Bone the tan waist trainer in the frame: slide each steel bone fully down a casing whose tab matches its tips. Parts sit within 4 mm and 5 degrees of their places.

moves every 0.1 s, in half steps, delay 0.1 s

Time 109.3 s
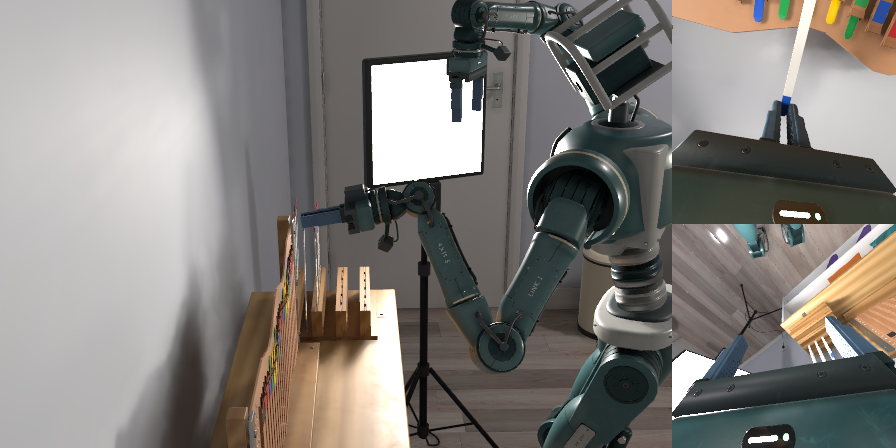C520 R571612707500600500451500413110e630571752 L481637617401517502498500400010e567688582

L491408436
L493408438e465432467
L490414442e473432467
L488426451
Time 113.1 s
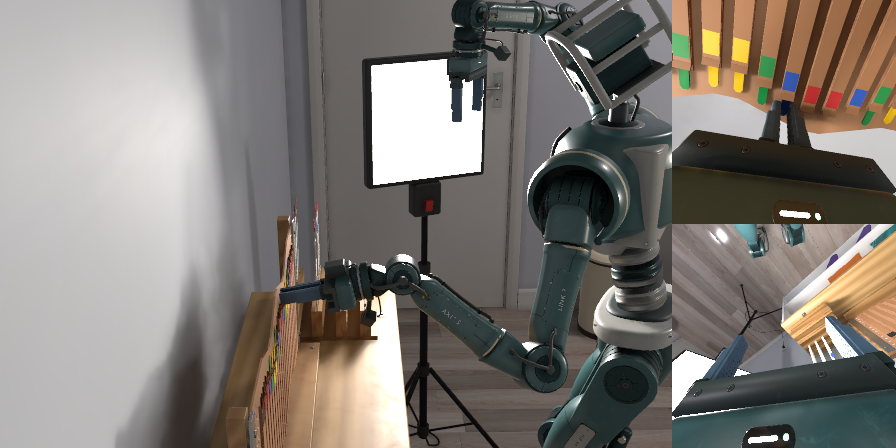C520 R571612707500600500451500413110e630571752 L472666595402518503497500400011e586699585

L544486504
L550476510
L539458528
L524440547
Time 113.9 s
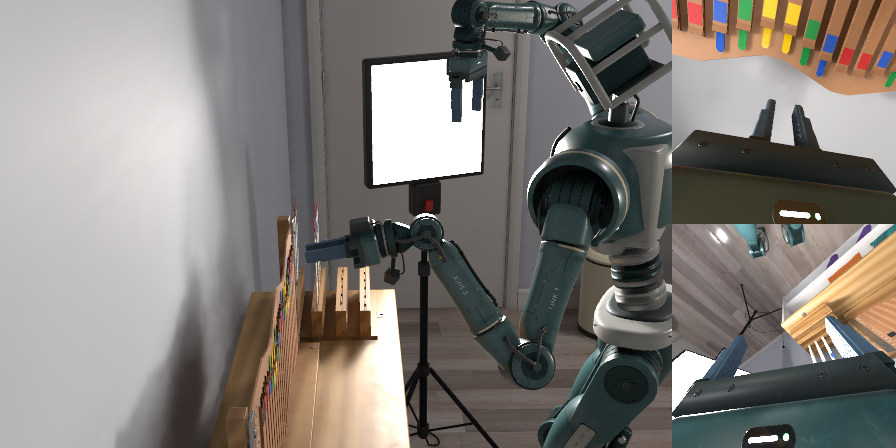C520 R571612707500600500451500413110e630571752 L484648608402517502497500400025e579698588

L502434586
L504442592
L506458598500500500500
L508474604
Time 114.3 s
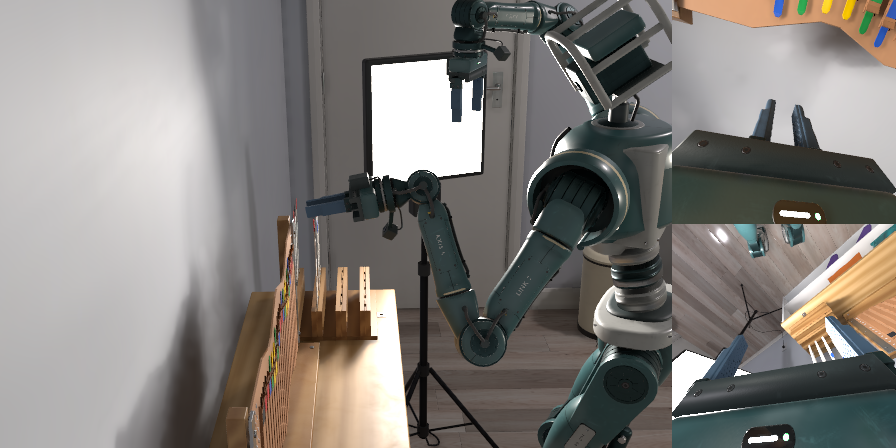C520 R571612707500600500451500413110e630571752 L484634627402517502498500400025e560689596

L512496607
L518518605
L518538599
L518552593e518522545
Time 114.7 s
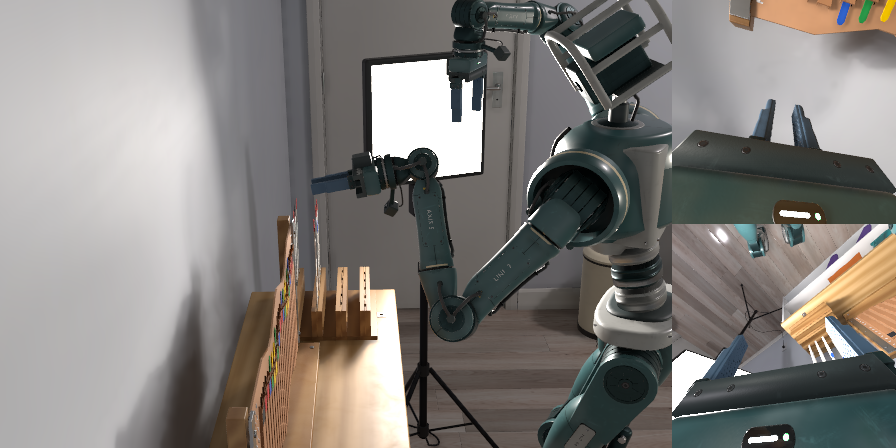C520 R571612707500600500451500413110e630571752 L487632650402518502498500400025e552687611

L516566587e527528533
L515572581e533530529
L513578575500500500500e537530526
L513580571e537528522
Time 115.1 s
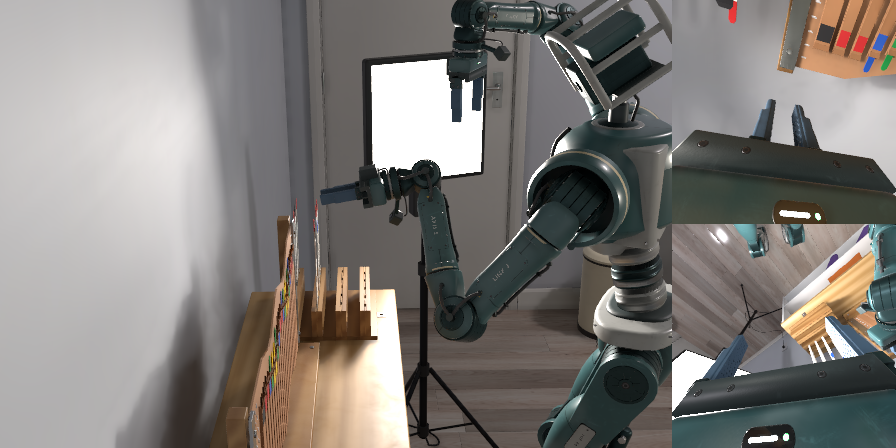C520 R571612707500600500451500413110e630571752 L490646669402517502498500400025e557692620

L513582569e535524519
L509578562e531520519
L502566552e523514517
L492552540e511508514
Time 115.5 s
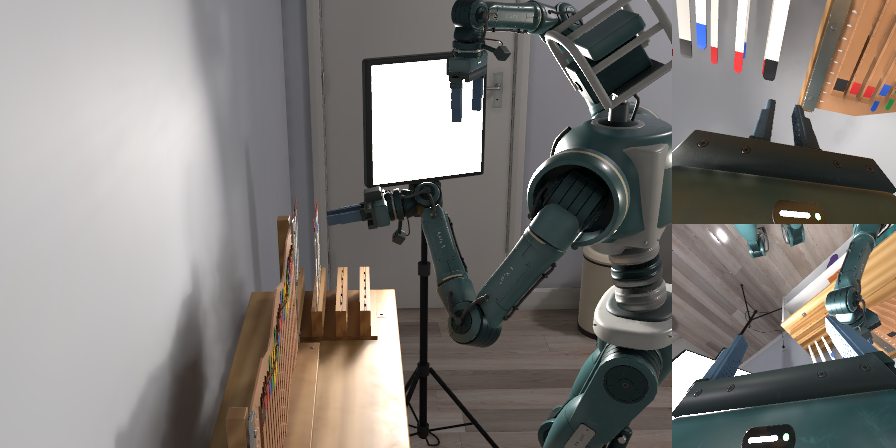C520 R571612707500600500451500413110e630571752 L493663684401517502498500400025e565697625

L475532523
L461514512
L464502504
L476500501
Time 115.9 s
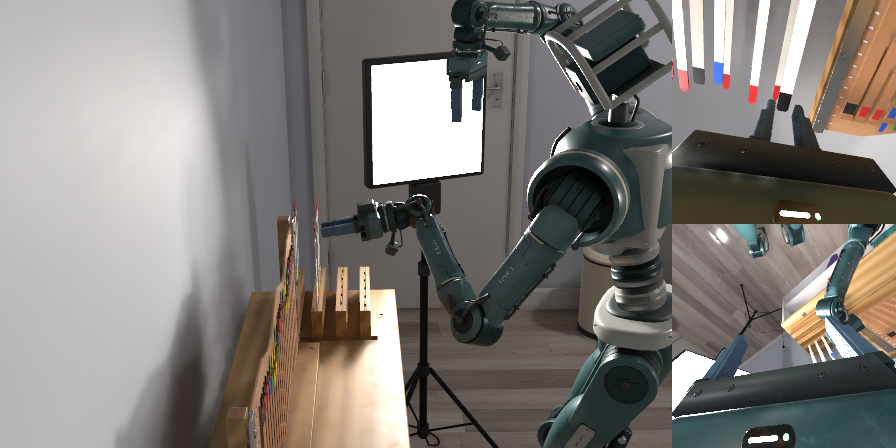C520 R571612707500600500451500413110e630571752 L488670689401517502498500400025e565698627

L488500499
hold
hold
L500500500500500500475
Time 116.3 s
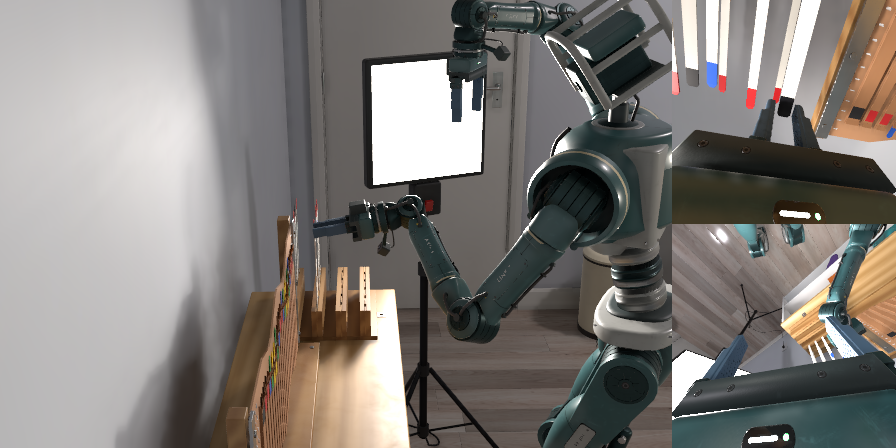C520 R571612707500600500451500413110e630571752 L485671690402517502498500400025e564697628

hold
hold
hold
L500496500
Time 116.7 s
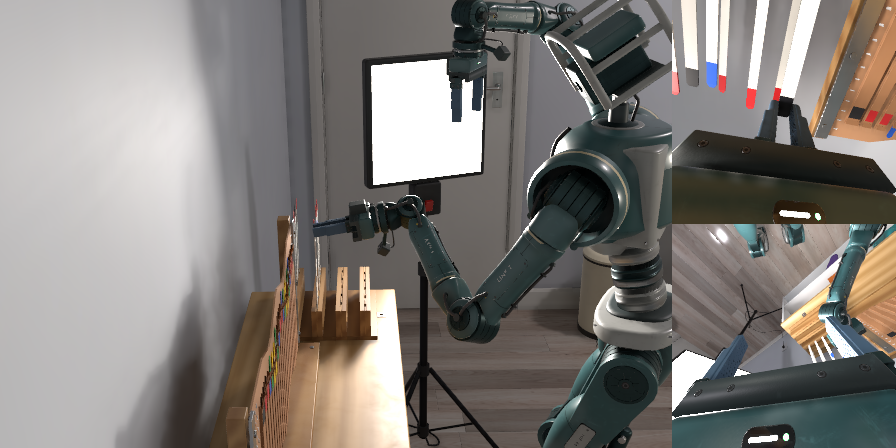C520 R571612707500600500451500413110e630571752 L485671690402517502498500400017e564697628

L500484500
L500466500
L502436500
L502410500e467468529
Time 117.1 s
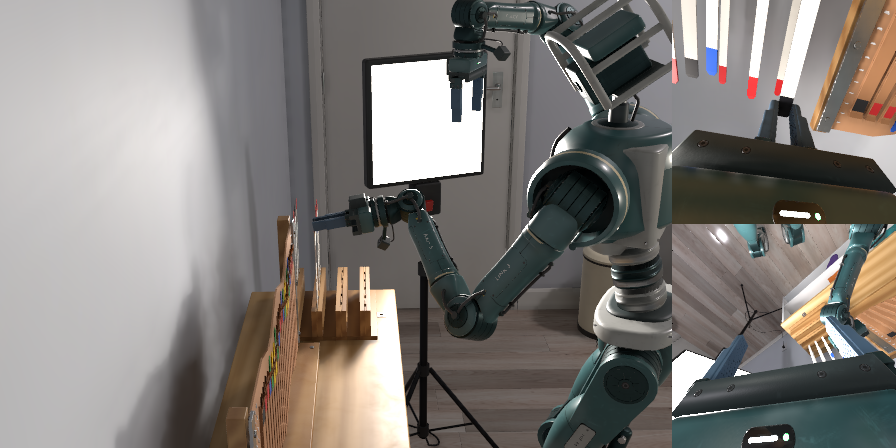C520 R571612707500600500451500413110e630571752 L485665690402517502498500400017e563696629

L500396498e459458532
L500398492e461458532
L505414474e469468515
L508430454
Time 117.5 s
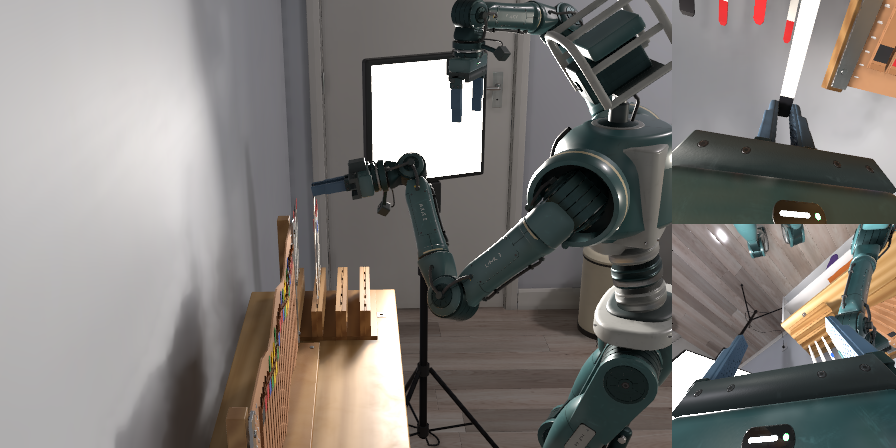C520 R571612707500600500451500413110e630571752 L485644688402517502498500400017e555688636

L501436434
L493430422
L489420429
L487408439500500500500
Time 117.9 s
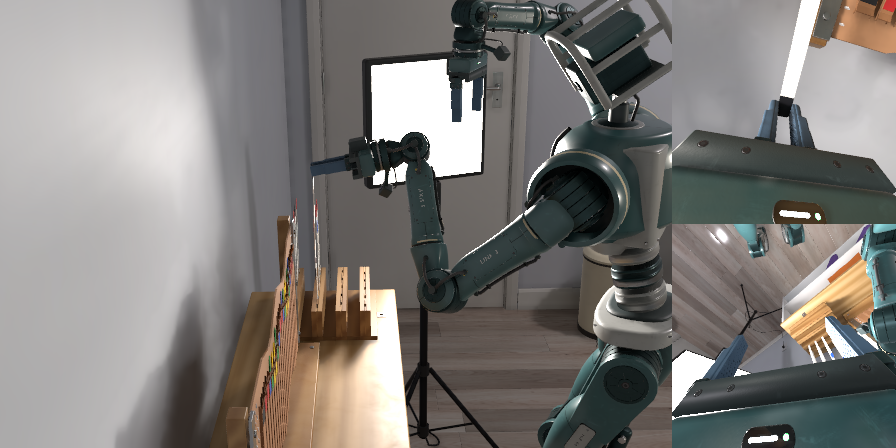C520 R571612707500600500451500413110e630571752 L485629674402517502498500400017e549683633

L484404445e454436496
L484406447e456432494
L484416453
L480430461
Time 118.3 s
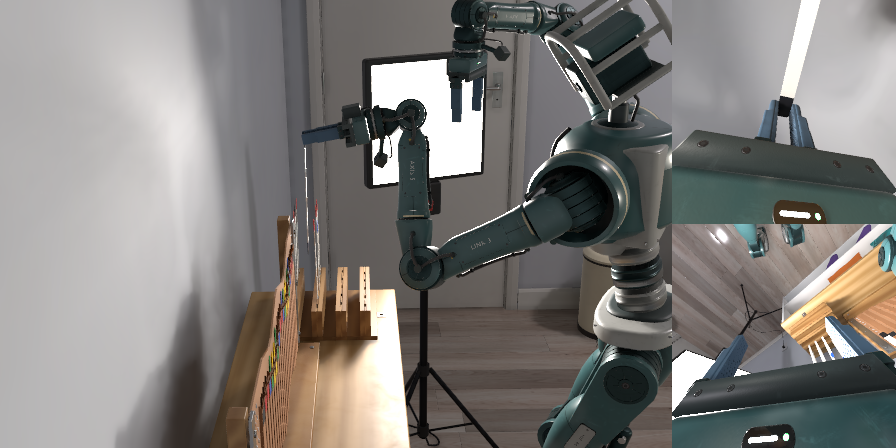C520 R571612707500600500451500413110e630571752 L481609662402518502498500400017e540670632

L469456473500502502500
L459480480
L463494486
L474500495
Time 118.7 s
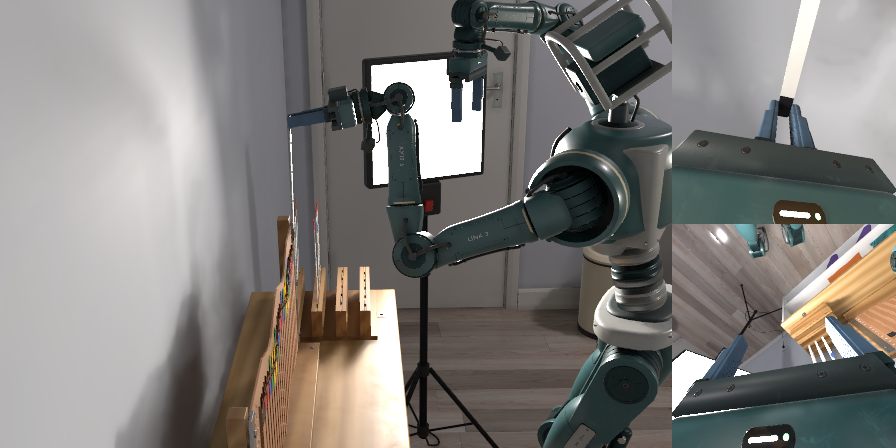C520 R571612707500600500451500413110e630571752 L474601656402517503497500400017e536662631

L488500498
hold
hold
hold
L500510502500500502509
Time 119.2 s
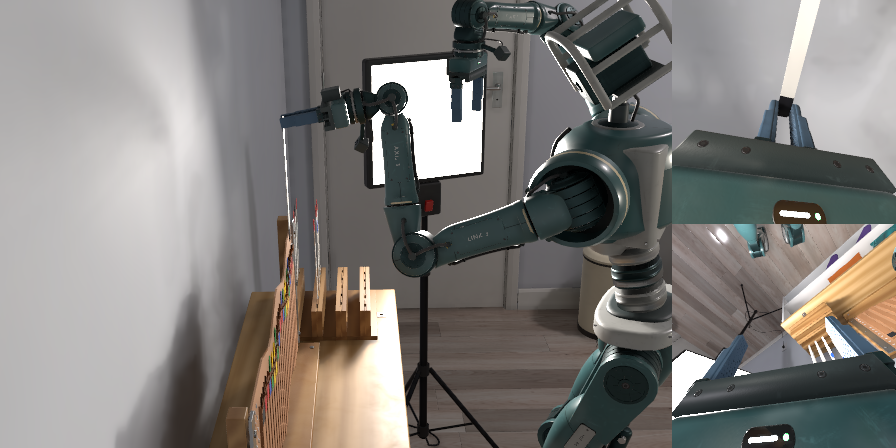C520 R571612707500600500451500413110e630571752 L472601656402518503497500400017e536661630

L500518504
L500524502
L500528500500500500509
L500544500
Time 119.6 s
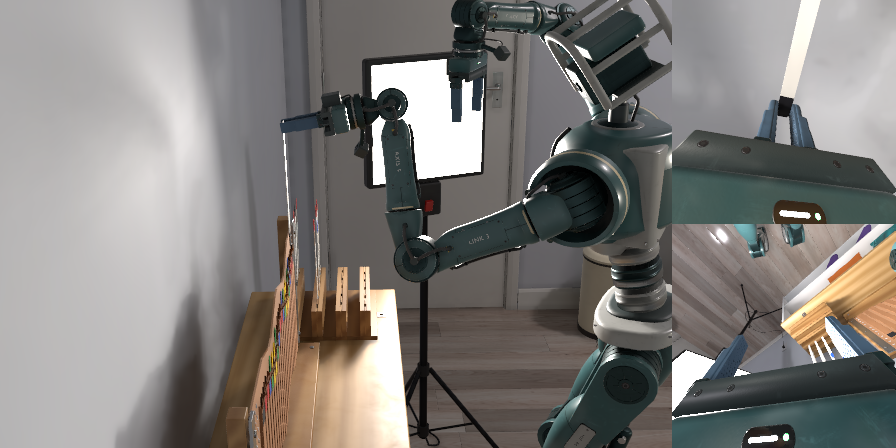C520 R571612707500600500451500413110e630571752 L472604656401517503497500400018e537664630

L500562500
L502584500
L504600500e546572464
L504608500e554572460
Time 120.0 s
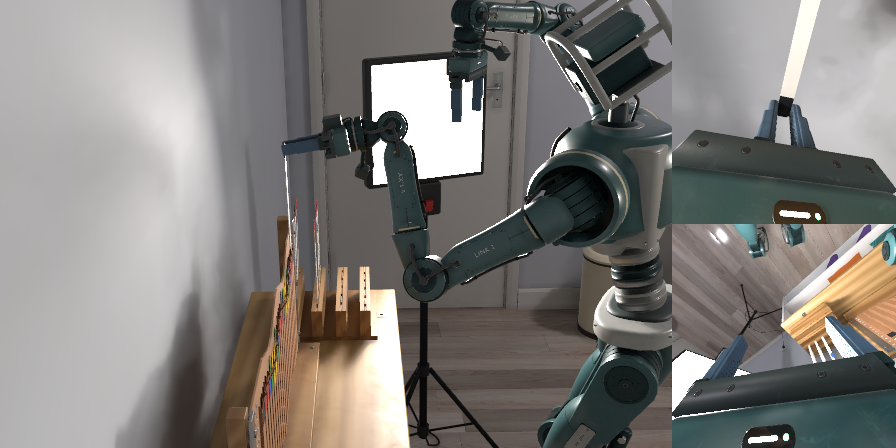C520 R571612707500600500451500413110e630571752 L472617656401517503497500400018e542675626

L504610500e558568462
L504608500500498498500e560562464
L504604500
L504588500
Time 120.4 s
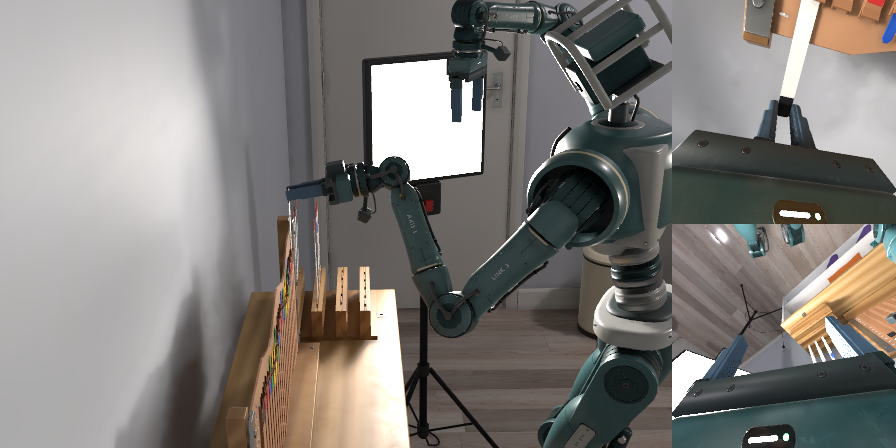C520 R571612707500600500451500413110e630571752 L473641656402517503497500400018e555690617

L502574500
L502554500
L502538500
L502528500
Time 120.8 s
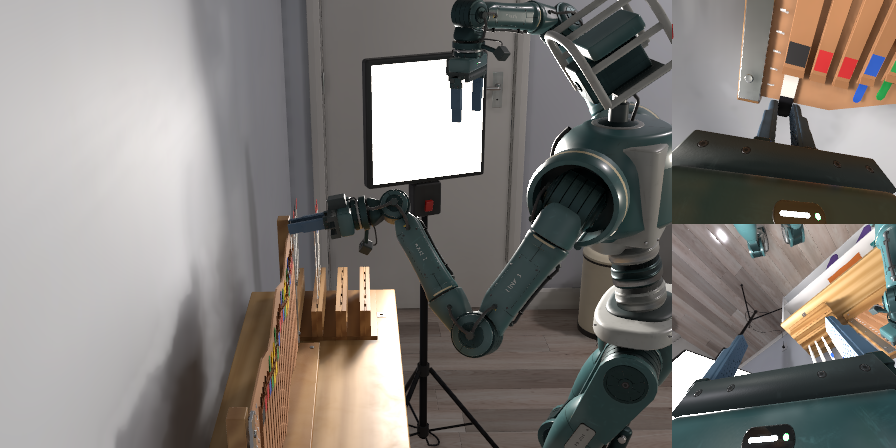C520 R571612707500600500451500413110e630571752 L473657656402517502497500400018e564697613

L502526500
L502528500
L500524500
L500510500
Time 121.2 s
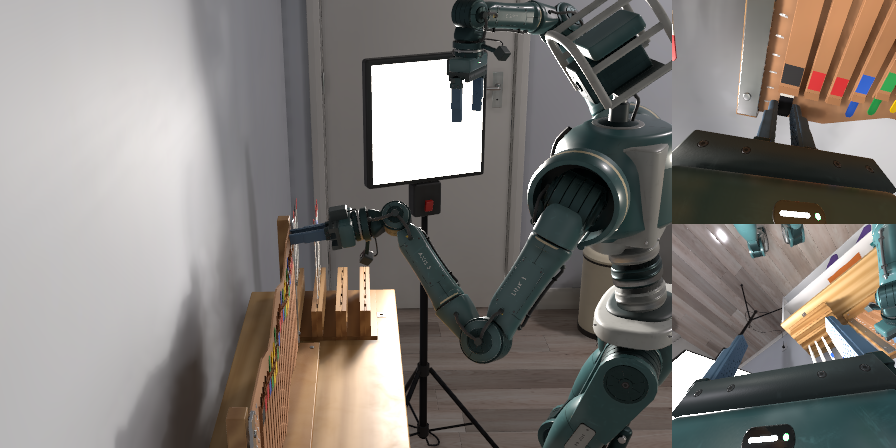C520 R571612707500600500451500413110e630571752 L474662656401517503497500400018e568699612

hold
hold
L512500501500500500510
L528496501500500500507
L544486502
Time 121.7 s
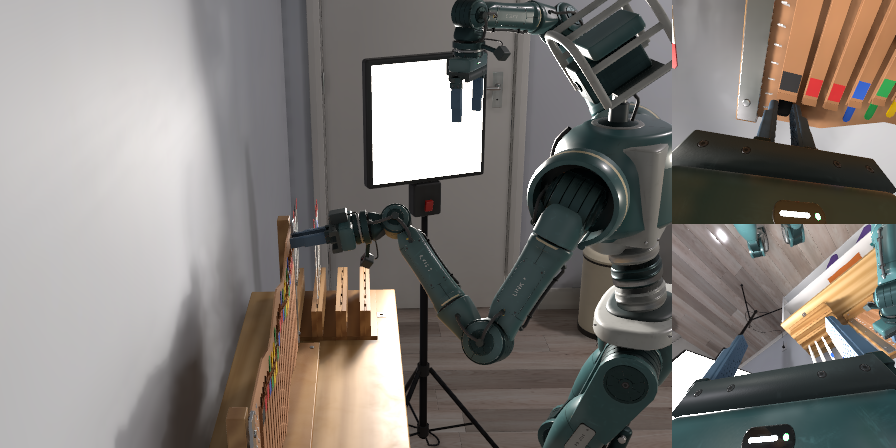C520 R571612707500600500451500413110e630571752 L474663656402517503497500400022e569700611

L552474508
L543460528e487496527
L530446549
L521440571
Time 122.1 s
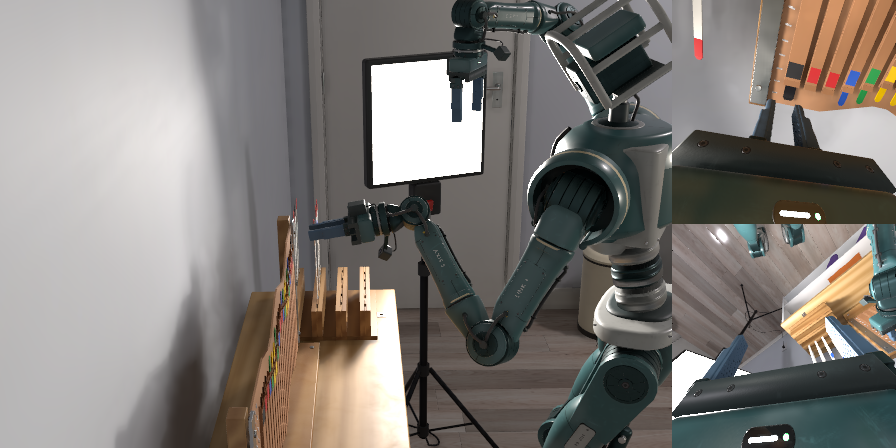C520 R571612707500600500451500413110e630571752 L484658659402517503497500400025e570701614

L518448585
L516474591
L516504593
L516536587e514500545
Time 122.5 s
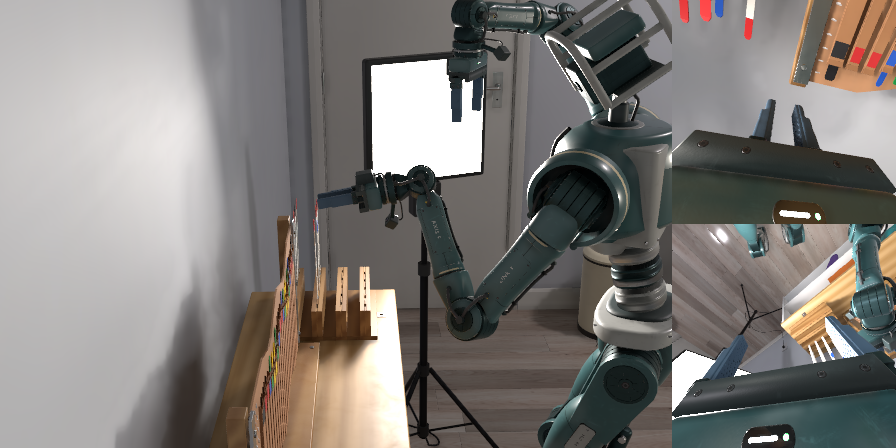C520 R571612707500600500451500413110e630571752 L488648676402517502498500400025e563696631

L515558579e523508525
L511572567500500500500e529514515
L508576558e528514511
L502566544
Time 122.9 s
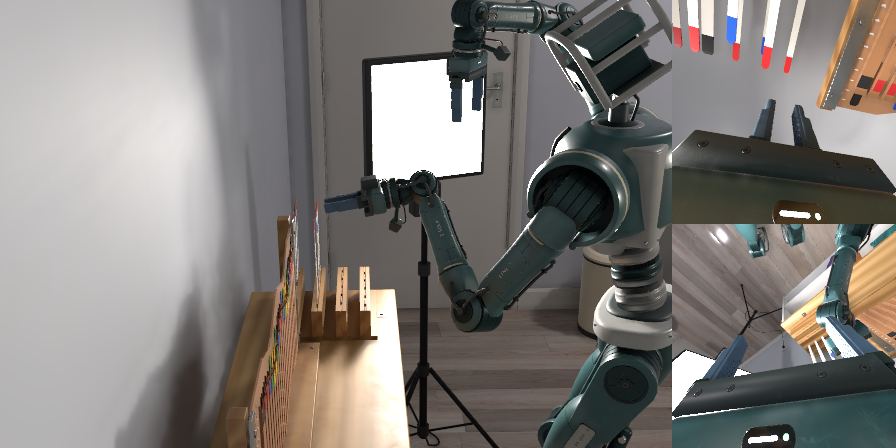C520 R571612707500600500451500413110e630571752 L492659693401517502498500400025e568697639

L493550532
L475530519
L462512508
L464502502
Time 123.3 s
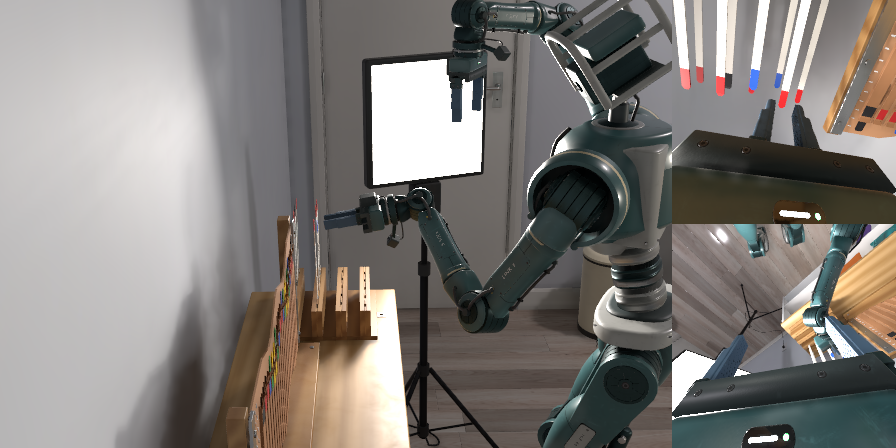C520 R571612707500600500451500413110e630571752 L490670701401517502498500400025e570698640

L476500501
L488500499
hold
hold
